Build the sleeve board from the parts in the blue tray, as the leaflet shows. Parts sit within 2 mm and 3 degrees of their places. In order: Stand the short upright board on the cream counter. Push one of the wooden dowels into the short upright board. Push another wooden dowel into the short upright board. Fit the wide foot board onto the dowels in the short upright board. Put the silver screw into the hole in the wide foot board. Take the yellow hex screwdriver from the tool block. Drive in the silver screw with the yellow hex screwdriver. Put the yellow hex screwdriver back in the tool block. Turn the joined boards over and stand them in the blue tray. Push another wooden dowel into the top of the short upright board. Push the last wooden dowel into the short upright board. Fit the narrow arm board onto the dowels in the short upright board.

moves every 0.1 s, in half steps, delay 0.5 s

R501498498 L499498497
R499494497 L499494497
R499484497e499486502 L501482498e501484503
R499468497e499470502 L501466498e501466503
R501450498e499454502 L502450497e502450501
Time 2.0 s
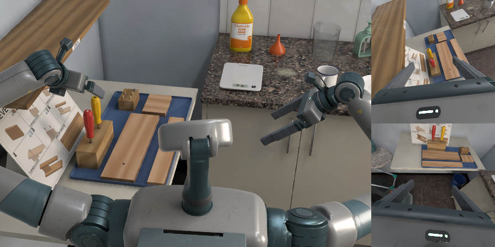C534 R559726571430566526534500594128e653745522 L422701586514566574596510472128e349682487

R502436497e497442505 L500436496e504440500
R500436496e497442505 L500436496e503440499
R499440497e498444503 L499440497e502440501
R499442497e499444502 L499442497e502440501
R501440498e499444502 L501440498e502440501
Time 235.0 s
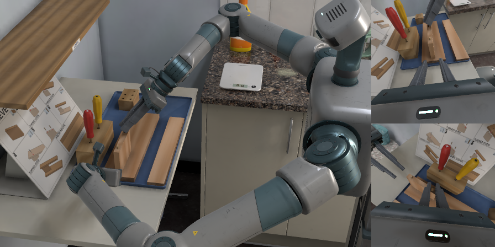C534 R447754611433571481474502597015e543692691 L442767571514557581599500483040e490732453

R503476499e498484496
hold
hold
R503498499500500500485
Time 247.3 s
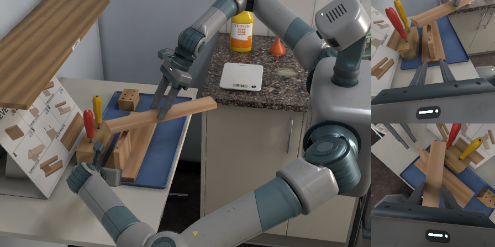C534 R475745620456588482462500593054e557670697 L442766571514557581599500483040e490732453

R498496511500548500500
R493496512500548500500e460488465
R491496511500548500500e458486461
R491496511500548500500e459486459
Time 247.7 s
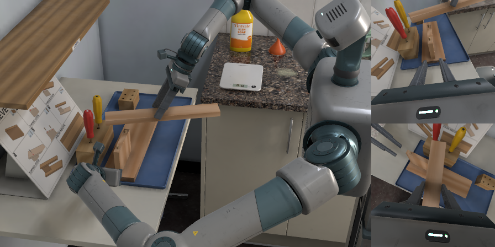C534 R474745622453588495489500599054e553668694 L442766571514557581599500483040e490732453

R491496511500548500500
R493496512500548500500
R493496512502550501500
R494496510502550501500
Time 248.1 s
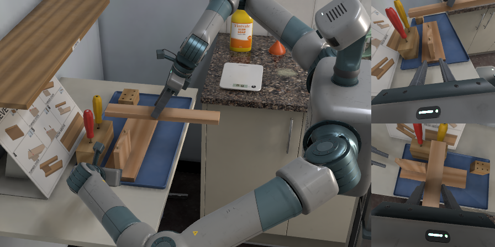C534 R474745624454588508518500598054e548665689 L442767571514557581599500483040e490732453

R494498510500548500500
R494498510500548500500e463496460
R494498510500548500500e465496461
R494496510500548500500e466496459
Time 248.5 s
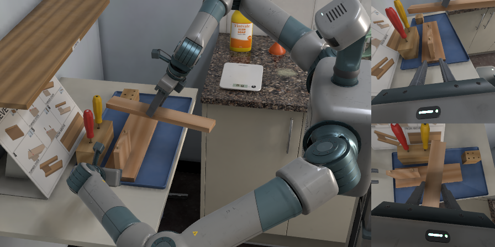C534 R472745626458588520544500590054e542663683 L442767571514557581599500483040e490732453

R495496509500548500500
R493496508500548500500
R486496508502548501500
R478496510502548501500
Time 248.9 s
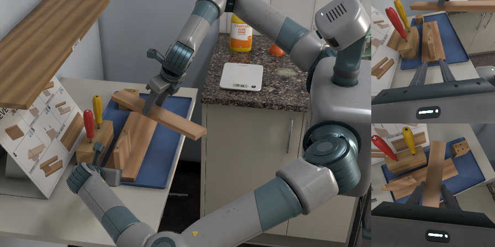C534 R470745627466588532568500574054e536663677 L442766570514557581599500483040e490732453

R472498512502546501500
R468498511499546502500
R465498512499546502500
R462498513499546502500
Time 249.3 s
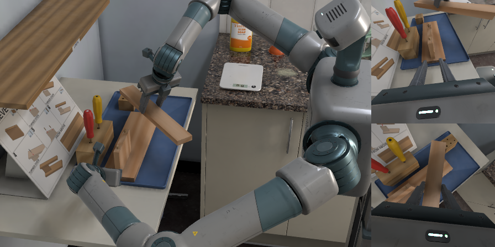C534 R469745629476589540586500552054e531662670 L442767570514557581599500483040e490732453

R462498510502546501500
R462500510502546501500
R465504507502540501500
R473510507499534502500
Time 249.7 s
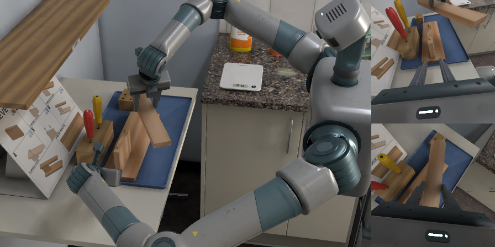C534 R464746631488588545596499527054e525664664 L442767570514557581599500483040e490732453

R483518506499524502500
R491518504499514502500
R496514502
hold
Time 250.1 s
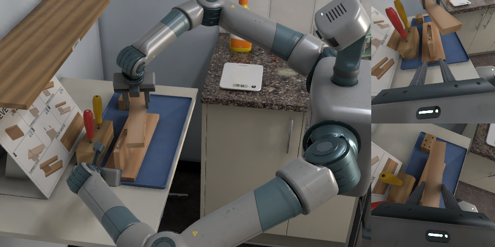C534 R458746633501588547600499500054e520667657 L442766570514557581599500483040e490732453

R502500501500502500500
hold
hold
hold
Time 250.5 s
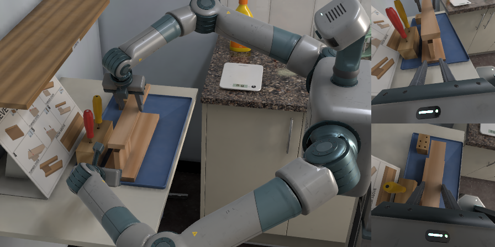C534 R453749634508588546599500483054e516671652 L442767570514557581599500483040e490732453

hold
hold
hold
hold
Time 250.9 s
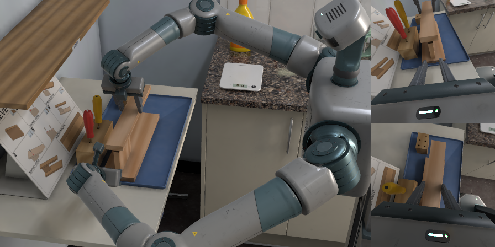C534 R453750634508588546598500482054e516672652 L442766570514557581599500483040e490732453

hold
R503496502
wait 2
R503500502 L504476505500498500488
R503506502 L506452510500494500470
R503510502 L506424517497490501500
R504508500 L507408527497486501491
R504504500 L510404543496482500500
L512412558496478500500
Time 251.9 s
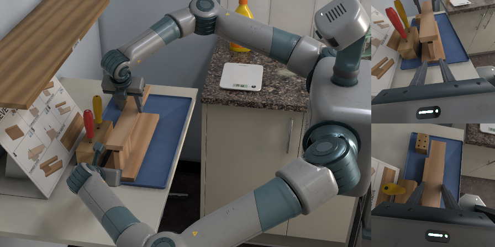C534 R453750634509588546598500482054e516672652 L442766570514557581599500483039e490732453

L516428575496476500500
L516446586495474501500
L518472592497478501500
L517494589497482501500
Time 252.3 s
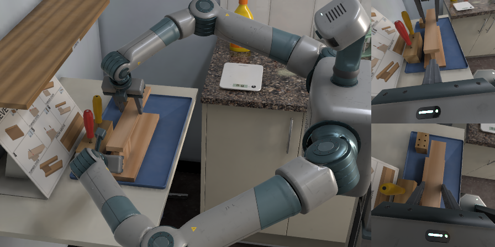C534 R453751634509588546598500482054e516672652 L442755574509558581599500489000e489727452

L517512577
L514520562
R503500499 L510522538
R503504499 L508524518
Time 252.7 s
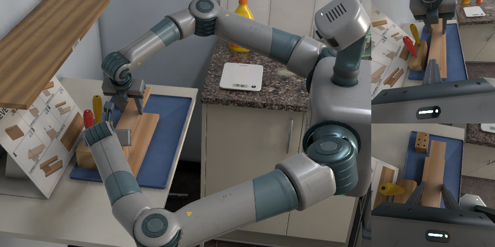C534 R453752634509588546598500482054e516673652 L444744586498561579600499502000e485718457

R503506499 L506526506e501512505
R502508501 L504530500
L501534498
L501540498
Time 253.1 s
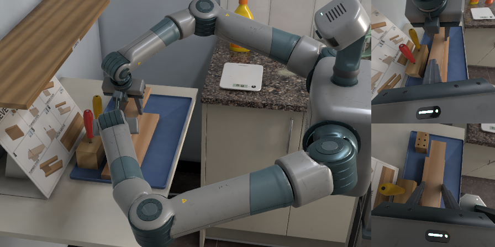C534 R453752634509589546598500482054e516673652 L446745597494562579600499508000e482716466

R502502501500500500500 L501550498
R502502501 L503556499
L503556499
hold
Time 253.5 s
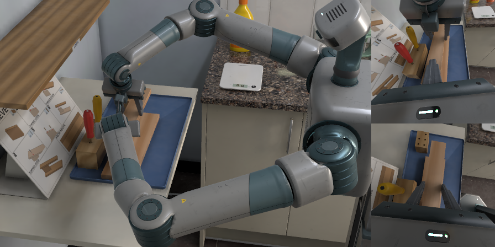C534 R453753634509588546598500482054e515673652 L447749600493561579600500508000e482718468

hold
hold
R502494501 L504530498
L505510496
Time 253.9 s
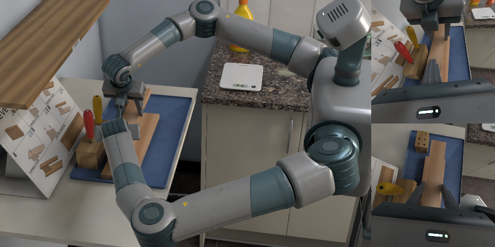C534 R453753634508588546598500482054e515674651 L447751600493558581600501509000e483720467

R503492502 L504488498
R503490502 L504468500
L504464500
hold
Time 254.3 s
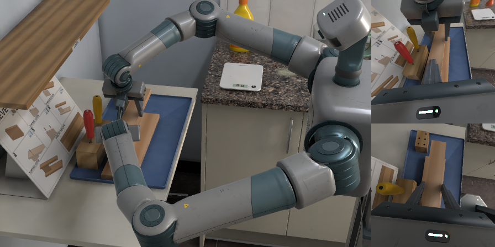C534 R453754634508588546598500482054e515674651 L446751600492557582600501508000e483721467

hold
hold
hold
hold
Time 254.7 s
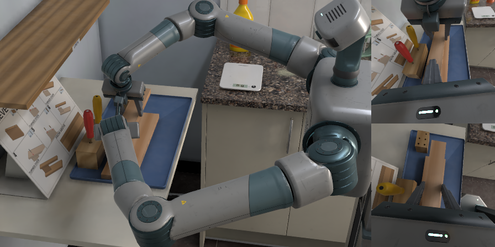C534 R453754634508588546598500482054e515674652 L446749600494561579600499509000e482719467

R504496498500500500517
hold
hold
hold
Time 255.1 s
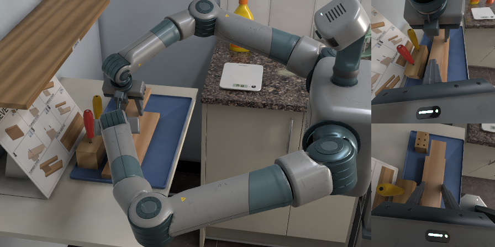C534 R453753635509588546598500482054e515673652 L447747599494561579600500508000e482716468

hold
hold
hold
R503498499
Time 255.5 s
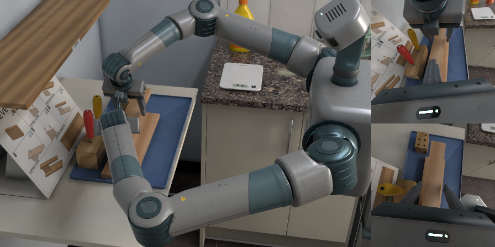C534 R453752634508588546598500482071e516673652 L447746599494561579600500508000e482716468

hold
hold
R506480501e500490496 L511492486500500500514
R511462504e506478501 L519486467500500500535
R528444512e519462516 L531478448
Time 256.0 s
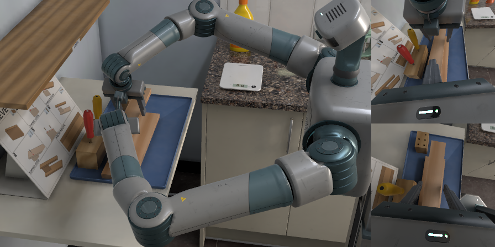C534 R453753634509588546598500482071e515673652 L447747599494561579600499508000e482716468

R546434520e531458534 L535476437500500500515
R571434533 L537476438
R587438542 L533480445
R588448543 L523486465
R578460537
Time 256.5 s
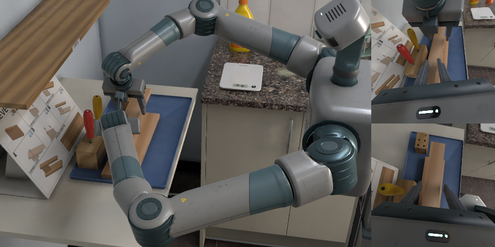C534 R454751635509588546598500482071e516671652 L448746598494561579600499508035e482716465

R551474523
R528486512
hold
hold
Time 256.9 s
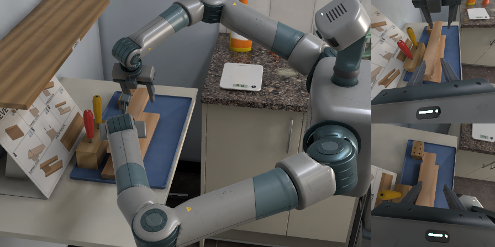C534 R463740639508588546598500482071e523664661 L453742588493561579600500509050e485714455

hold
hold
hold
hold
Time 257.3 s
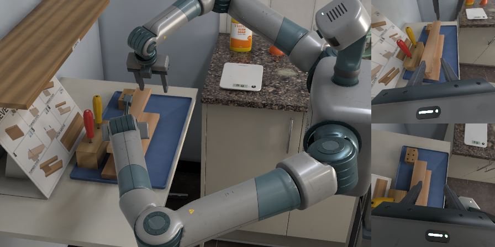C534 R473735644508588546598500482071e530660668 L454741586494561579600499508050e486714453

hold
hold
L503498502
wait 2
L503498499
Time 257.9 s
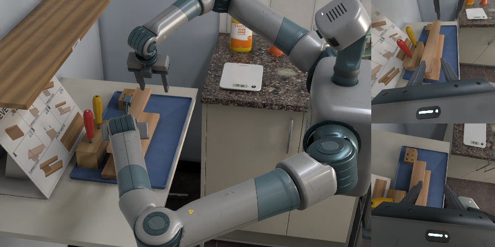C534 R473735644509588546598500482071e530660668 L454742585494561579600499508050e486714453

hold
hold
hold
hold
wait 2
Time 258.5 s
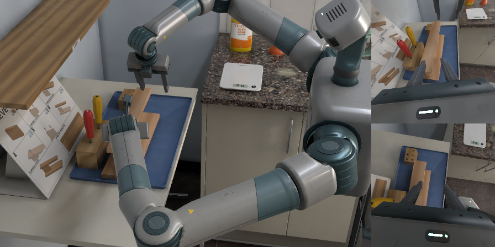C534 R473735644509588546598500482071e530660668 L454742586494561579600499508050e486714453

hold
hold
hold
hold
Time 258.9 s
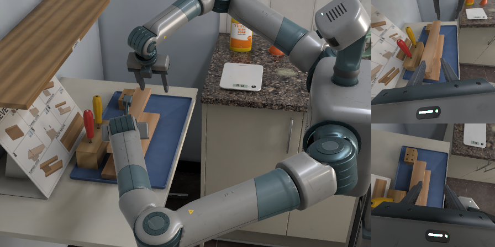C534 R473735644509588546598500482071e530660668 L454742586494561579600499508050e486714453

hold
hold
hold
hold
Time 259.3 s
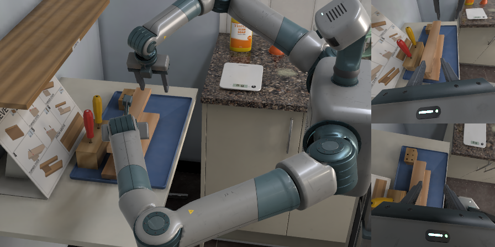C534 R473735644509588546598500482071e530660668 L454742586494561579600499508050e486714453

done
